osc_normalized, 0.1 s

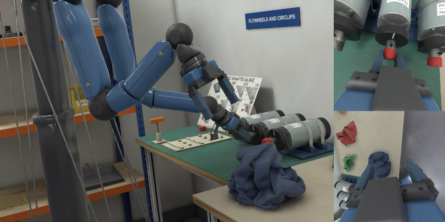R 506 -306 330, 43 -9 -90, -65 -72 -24, 94. L 548 319 80, 57 40 -71, 58 -82 0, 34. Camera 595 -1547 562, -19 97 -18, 98 17 -11

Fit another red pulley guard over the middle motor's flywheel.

[-0.002, -0.002, 0.000, 0.000, 0.000, 0.000, -1.00, 0.006, 0.005, 0.000, 0.000, 0.000, 0.000, 0.99]
